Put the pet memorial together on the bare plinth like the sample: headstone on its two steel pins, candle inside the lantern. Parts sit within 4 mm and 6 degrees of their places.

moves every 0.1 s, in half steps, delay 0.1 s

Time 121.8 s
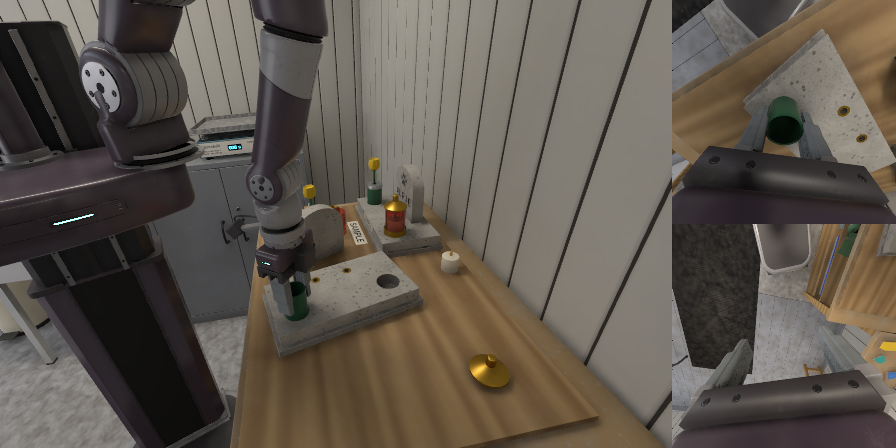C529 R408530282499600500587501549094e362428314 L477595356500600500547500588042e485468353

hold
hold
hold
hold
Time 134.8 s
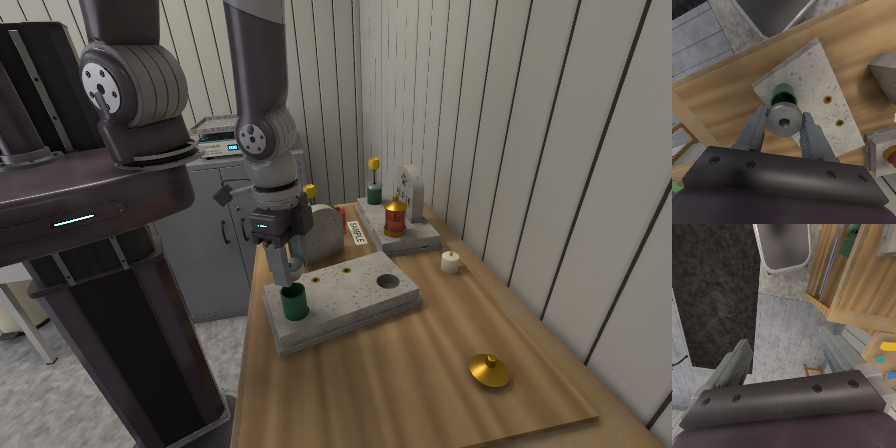C529 R408530282499600500587501549094e362428314 L478579356501600500537500593046e471451358

hold
hold
L496518501
L493534502
L494536500
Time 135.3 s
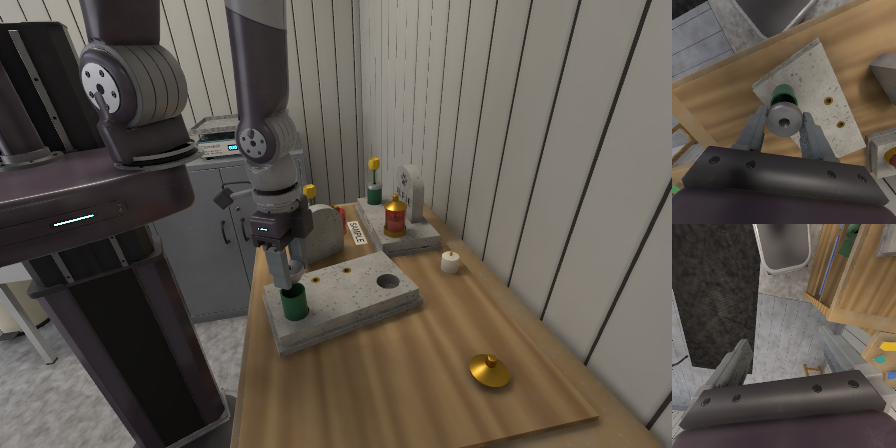C529 R408530282499600500587501549094e362428314 L477582356501600500537500593046e474455357

L496528501
L496520501
L496516501
L496516501
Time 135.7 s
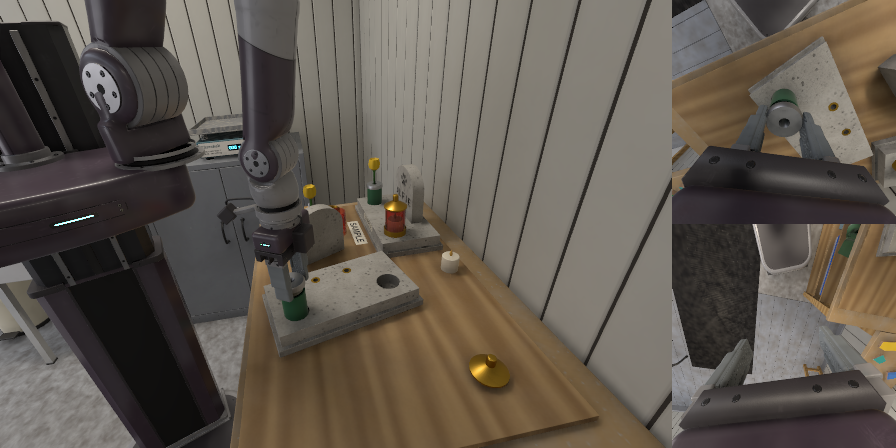C529 R408530282499600500587501549094e362428314 L477587356501600500537500593046e476459356

L496518501
L498512501
hold
hold
